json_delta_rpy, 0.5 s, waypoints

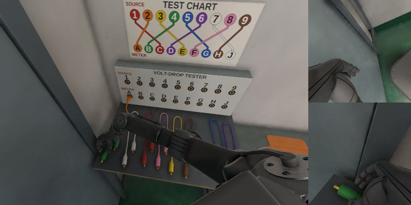R 512 43 892, -36 28 -89, 61 79 0, 29, tips 12 19 105, 20 60 105, 5 60 105, -9 34 55, -19 34 49. L 123 223 792, -34 6 -94, -94 4 34, 81, tips 13 10 103, 18 -89 104, 3 -90 105, -11 -90 102, -24 -88 86. Base. Head -26 47. Camera 123 -34 1573, 61 -30 -73, -43 -90 0

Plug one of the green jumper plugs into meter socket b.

{"right": {"position": {"x": -6.3, "y": 5.3, "z": -18.0}, "rotation": {"roll": -0.1, "pitch": -0.1, "yaw": -0.1}, "thumb": {"thumb_x": -0.6, "thumb_y": -0.6, "thumb_z": 0.2}, "middle": {"middle_x": 0.1, "middle_y": 0.6, "middle_z": -0.2}, "ring": {"ring_x": 0.0, "ring_y": 0.0, "ring_z": 0.1}, "little": {"little_x": 0.2, "little_y": 0.2, "little_z": -0.7}}, "left": {"position": {"x": 0.7, "y": -0.6, "z": 0.1}, "thumb": {"thumb_x": 0.1, "thumb_y": 0.0, "thumb_z": 0.0}}, "base": {"forward": 0.2, "left": -0.1, "turn_left": 0.0}}
